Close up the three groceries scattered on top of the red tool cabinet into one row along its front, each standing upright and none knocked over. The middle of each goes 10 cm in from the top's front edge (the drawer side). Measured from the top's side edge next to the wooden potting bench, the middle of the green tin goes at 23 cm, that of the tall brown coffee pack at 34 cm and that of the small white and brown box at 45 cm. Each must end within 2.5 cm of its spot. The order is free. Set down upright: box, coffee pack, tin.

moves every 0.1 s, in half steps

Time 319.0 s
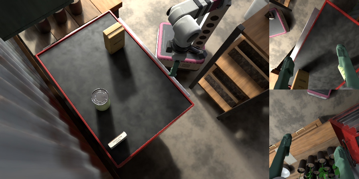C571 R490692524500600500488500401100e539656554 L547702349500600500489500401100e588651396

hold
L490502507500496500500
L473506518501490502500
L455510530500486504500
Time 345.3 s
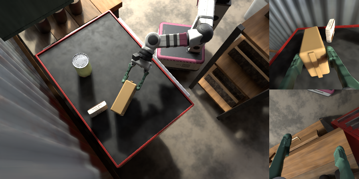C571 R490752524500600500489500401100e539716554 L506735337459542419411500545053e588720395

L480496580
L462500574503502501500
L444502565500508500500
L430504556498512501500
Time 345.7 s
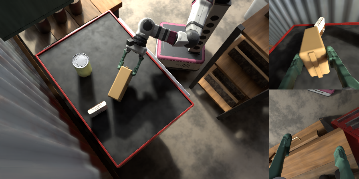C571 R490752524500600500489500401100e539716554 L499734353461544419410500544053e575738398

L420506541497510504500
L418508524497508504500
L425512498496508505500
L436514472494506505500
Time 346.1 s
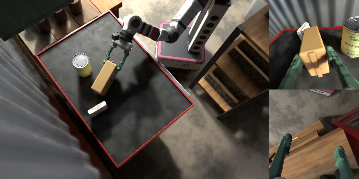C571 R490752525500600500488500401100e539716554 L482736358455540420413500549053e556748411

L453514457496504505500
L468514456496504502500
L480514461496502502500
L488510468
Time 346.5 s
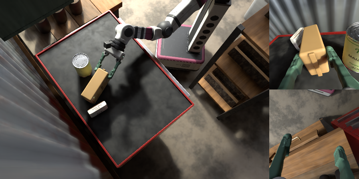C571 R490752524500600500488500401100e539716554 L474739349453536420414500551053e549746417

L491508478
L494506485500500500500
L498504492
hold
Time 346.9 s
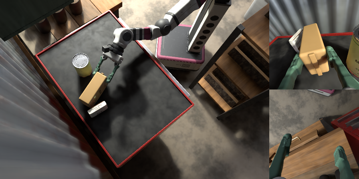C571 R490752524500600500489500401100e539716554 L472740345453536419414500551053e547744418

hold
hold
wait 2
L502498495
hold
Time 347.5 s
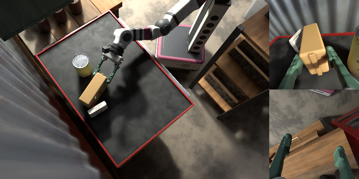C571 R490752524500600500488500401100e539716554 L472740344453536419414500551053e547743418

hold
hold
L505498493500498500500
L512498485500496500500
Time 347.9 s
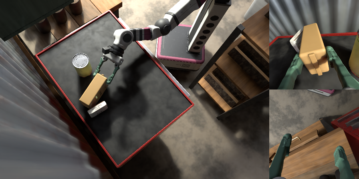C571 R490752524500600500488500401100e539716554 L473740343454536419413500550053e547743418

L520498478502496499500
L524500476502494499500
L530500475502490499500
L535500477504488498500
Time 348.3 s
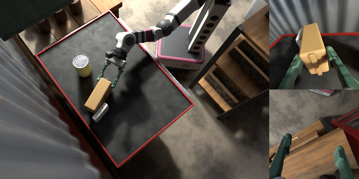C571 R490752524500600500488500401100e539716554 L478740338458537417411500545053e548742416

L540500482504484498500
L544500489504478498500
L545498495504478500500
L544498498504478500500
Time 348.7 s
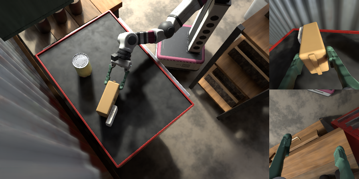C571 R490752524500600500488500401100e539716554 L488740335471539413405500532053e551742414

L544500498505480497500
L545500499505482497500
L545500499504488500500
L543498500
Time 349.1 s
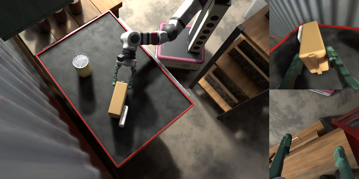C571 R490752524500600500488500401100e539716554 L497740335480542411402500521053e555744410

L543498500502502499500
L542498499502506499500
L540498499502506499500
L536498500502506499500
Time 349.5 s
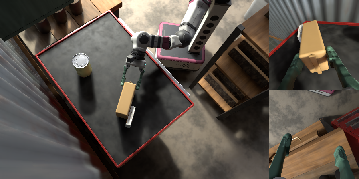C571 R490752524500600500489500401100e539716554 L506740335477543413403500526053e570742401

L531498500500506500500
L525496501500504500500
L521496501500502500500
L514496502500502500500
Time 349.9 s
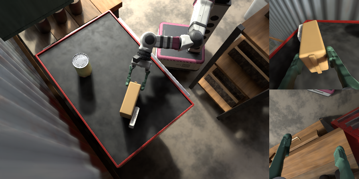C571 R490752524500600500488500401100e539716554 L511740335474544414404500529053e582734396

L504494503
L492488506
L482478509
L479470511498500501500
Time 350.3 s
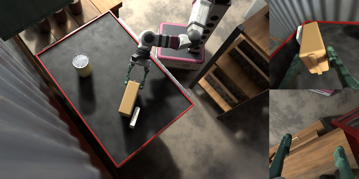C571 R490752524500600500488500401100e539716554 L509737336474545414404500529054e580734396

L480468510500500500500
L485470510
L492480506
hold
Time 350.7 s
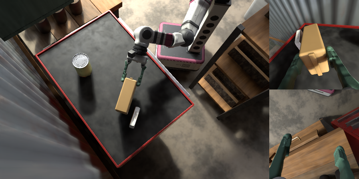C571 R490752524500600500488500401100e539716554 L506733337474546415404500529053e572736399

L501496502
hold
R501498502
R501490502e500492500 L502488504e502490499
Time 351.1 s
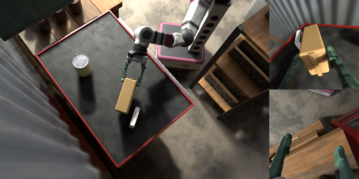C571 R490751524500600500489500401100e539715554 L506733337474545415404500529053e572737399

R502474504e500478500 L501472502e502474499
R502460504e500462500 L503456501e500460500
R502452504e502450499 L504446503e498454501
R501444502e503442496 L502440504e496452500
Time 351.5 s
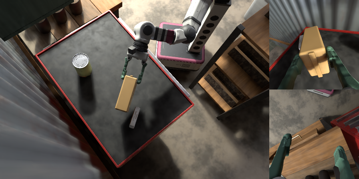C571 R490742524500600500488500401100e539707554 L506723337474545415404500529053e572729399

R501450502e502448499 L502448504e498454501
R501456502e500456500 L501454502e500456500
R501458502e500460500 L501456502e500458500
R501464502e498468501 L501462502e502460499
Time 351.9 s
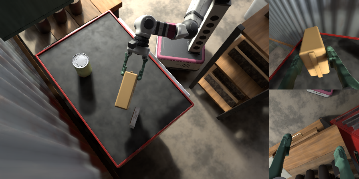C571 R490732524500600500488500401100e539696554 L506713337474546415404500529053e572719399

R501480502e498484501 L502476504e505472497
hold
R501500502
hold
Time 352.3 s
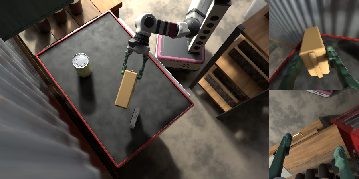C571 R490731524500600500488500401100e539694554 L506712337474545415404500529053e573715399

hold
hold
L504494507504496507500
L504494516511492512500
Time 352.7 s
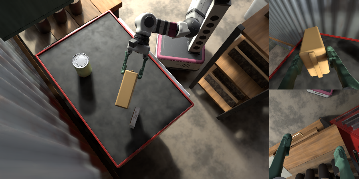C571 R490731524500600500488500401100e539694554 L506712338474547416404496527053e573715399

L505494522517488516500
L507494526522484520500
L508494529526480525500
L510496533530476527500
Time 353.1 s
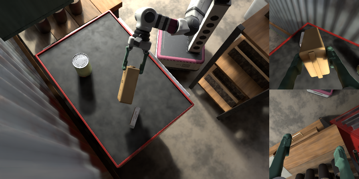C571 R489731524500600500488500401100e539694554 L507712344477559423404476511053e571712399

L514498531532474526500
L515500528533472524500
L515502528532472522500
L515504528532470522500
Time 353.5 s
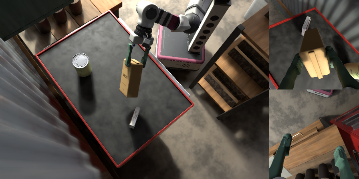C571 R490731524500600500488500401100e539694554 L510713350480573435410460482053e570708399

L516504526532468522500
L517504525532468519500
L516504526532468517500
L513504525530468518500
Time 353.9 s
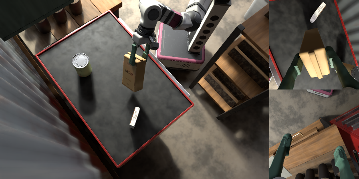C571 R490731524500600500488500401100e539694554 L513715355483586451425457450053e570704399

L511504526532466517500
L513502525531466516500
L509500527531466516500
L508500525530464514500
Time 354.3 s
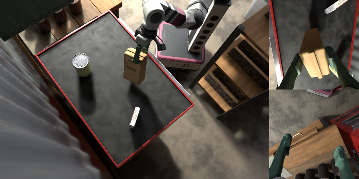C571 R490731524500600500488500401100e539694554 L515716361483594469448465422053e572700399

L508500525530464514500
L506500524529462512500
L506496524526460511500
L502496526526460511500
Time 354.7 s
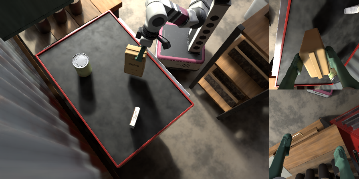C571 R490731524500600500488500401100e539694554 L516716366481597485477481405053e573697399

L503494523522458509500
L501494520520456508500
L498494519515454508500
L498494519512454505500
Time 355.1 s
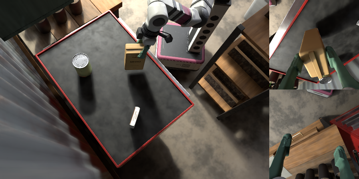C571 R490731524500600500488500401100e539694554 L516716370479597492512494401053e575695398

L499496516509456504500
L498498514506458503500
L499500512504462503500
L497504508504466503500
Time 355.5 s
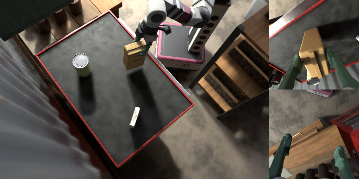C571 R490731524500600500488500401100e539694554 L515717373480597490542499409053e577695398

L497510506504470503500
L497516506503476501500
L498518505500480500500
L500520504500484500500
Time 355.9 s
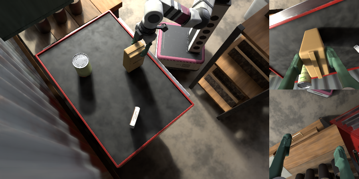C571 R489731524500600500488500401100e539694554 L514721374482598487558500418053e577696397

L501516502500488500500
L501510502500492500500
L501504502500496500500
hold
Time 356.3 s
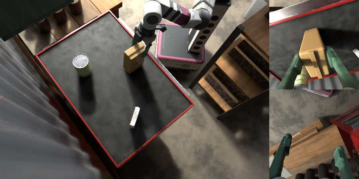C571 R490730524500600500488500401100e539694554 L514724374483598487562500422053e578697397

hold
L501500502500500500527
hold
hold
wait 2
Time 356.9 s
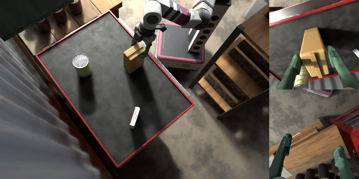C571 R490731524500600500488500401100e539694554 L515724374483598486562500422064e578697397

hold
hold
hold
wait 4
L499500503
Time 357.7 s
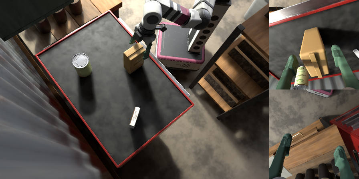C571 R490730524500600500488500401100e539694554 L515724374483598487562500422080e578697397

hold
hold
hold
L500482500496508500500
L496466500488516499500
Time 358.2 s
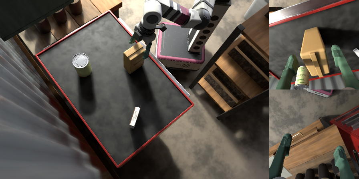C571 R490730524500600500488500401100e539694554 L514722374483597486560499420080e577697397

L488464499482524500500
L479472499478532500500
L471482497475538499500
L464488496473540500500
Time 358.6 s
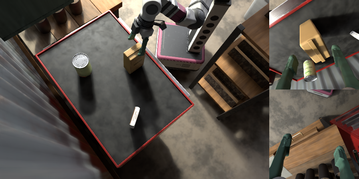C571 R490730524500600500488500401100e539694554 L510716374478594475540485409080e572700399

L461494495470540499500
L461498493470542498500
L461502493470540495500
L461504493470540495504
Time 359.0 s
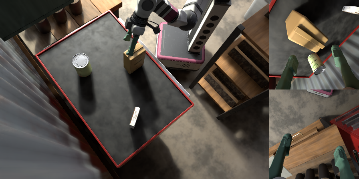C571 R490730524500600500488500401100e539694554 L501715372470588463509464407080e565706402

L460504492469540493500
L460506492469538491507
L458506493468538490500
L458504493468538490509
